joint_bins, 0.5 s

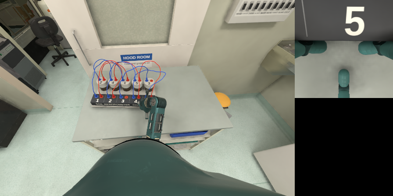R joints 19 10 111 39 -92 118, 484 -64 877, 21 -3 -98, -62 -77 -11, 52, tips 0 -36 141, 28 16 141, -31 18 141. Torso joints 685. Base. Head -8 54. Camera 95 -10 1570, 58 -8 -81, -14 -99 0

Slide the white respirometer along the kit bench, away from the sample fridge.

130 134 120 133 127 121 101 128 128 128 131 130 129 128 128 128 128 128 128 128 128 128
